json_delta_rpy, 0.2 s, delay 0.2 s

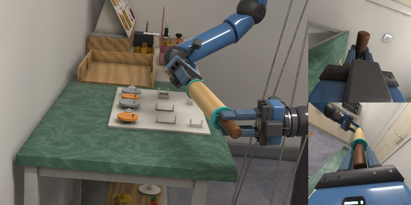R 453 -15 157, 34 93 -12, 79 -21 57, 41. L 537 254 140, 90 -43 -9, 11 4 99, 27. Base. Camera 1241 1092 476, -50 -82 -27, -86 50 9

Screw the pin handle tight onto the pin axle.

{"right": {"position": {"x": -0.4, "y": -0.7, "z": -0.6}, "rotation": {"roll": 0.2, "pitch": -0.2, "yaw": 0.3}}, "left": {"grip": 0.00}}
